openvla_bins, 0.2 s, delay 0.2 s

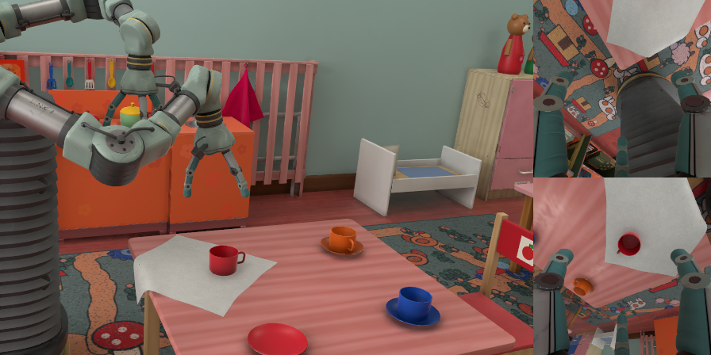R -104 16 1367, 15 91 39, -68 -20 71, 142, tips 0 -82 147, 71 41 147, -71 41 147. L -323 -124 1473, -9 95 31, 39 32 -87, 142, tips 0 82 147, 71 -41 147, -71 -41 147. Camera 1128, 8 -95 -31

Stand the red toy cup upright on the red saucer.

127 142 132 128 128 128 255 128 128 128 128 128 128 128 128 128 127 141 132 128 128 128 255 128 128 128 128 128 128 128 128 128
